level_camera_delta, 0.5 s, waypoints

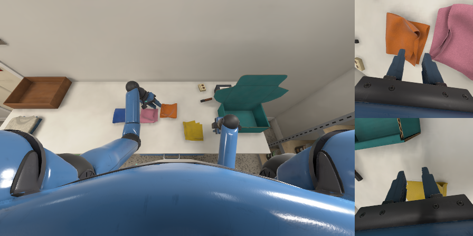R 248 720 297, 0 96 27, 0 27 -96, 34. L -146 720 466, 50 87 0, -87 50 0, 36. Base. Head 0 63. Camera 801, 0 89 46, 100 0 0

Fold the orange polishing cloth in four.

R500500500 L498487499500500510500 B500500500
